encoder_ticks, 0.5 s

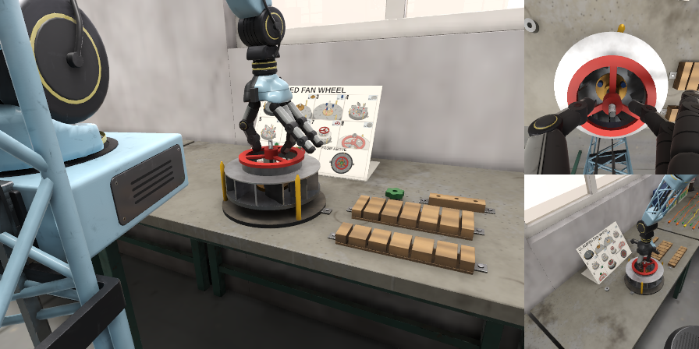R joints -3 28 -18 125 16 28 74, 571 -122 163, 2 -2 -100, -21 -98 1, 58, tips 0 -42 176, 30 117 163, 0 40 178, -30 122 160. Torso joints 609. Base. Camera -235 -378 400, 88 31 -35, 31 -95 -6
2019,2365,1840,3470,2234,2369,2890,58,0,-42,176,30,117,163,0,40,178,-30,122,160,609,0,0,2048

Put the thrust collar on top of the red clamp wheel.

2009,2348,1828,3467,2223,2390,2899,59,0,-42,176,30,125,157,0,40,178,-30,125,156,609,0,0,2048
